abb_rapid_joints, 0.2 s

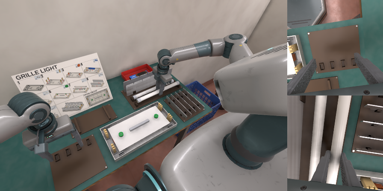R joints 92 44 -104 108 -93 77 -27, 576 -230 43, 1 0 -100, -100 -3 -1, 25. L joints 127 70 -124 139 99 -82 -114, 395 344 166, 0 0 -100, -3 100 0, 100. Torso joints 614. Base. Camera 54 221 734, 57 -37 -73, -51 -86 3
T_ROB_R: MoveAbsJ [91.8,43.7,-104.2,108.4,-93.5,77.1,-27.0], vmax, fine, tool0;
T_ROB_R: g_MoveTo 25.4;
T_ROB_L: MoveAbsJ [127.1,69.9,-123.8,138.8,99.1,-81.9,-113.8], vmax, fine, tool0;
T_ROB_L: g_MoveTo 99.5;
Set_torso [614.2];
Set_base [0.0,0.0,0.0];

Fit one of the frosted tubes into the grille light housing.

T_ROB_R: MoveAbsJ [93.6,43.6,-103.2,110.4,-91.8,79.0,-25.2], vmax, fine, tool0;
T_ROB_R: g_MoveTo 20.5;
Set_base [0.1,0.1,0.0];
